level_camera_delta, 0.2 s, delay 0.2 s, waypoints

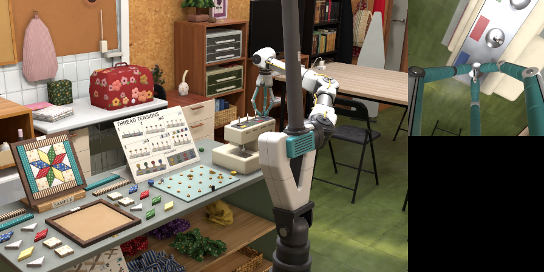R 302 709 2440, 0 100 0, -72 0 70, 17, tips 0 -15 198, 13 6 198, -14 6 198. Base. Camera 1717, 0 32 95, 100 -1 0

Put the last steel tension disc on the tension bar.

R500500500500499500508t500492502i506505502m495505501 B500500500
